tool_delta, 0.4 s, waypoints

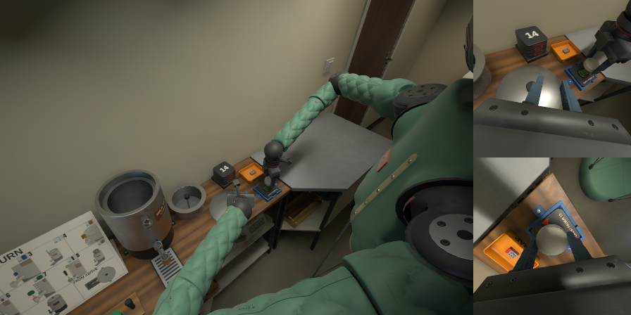R 178 891 816, 2 100 3, 26 3 -96, 58. L 22 818 665, 3 56 83, 100 0 -3, 34. Camera 970, 0 67 74, 100 0 0

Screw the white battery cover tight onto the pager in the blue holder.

R490506526497497498490 L490468466517499489500
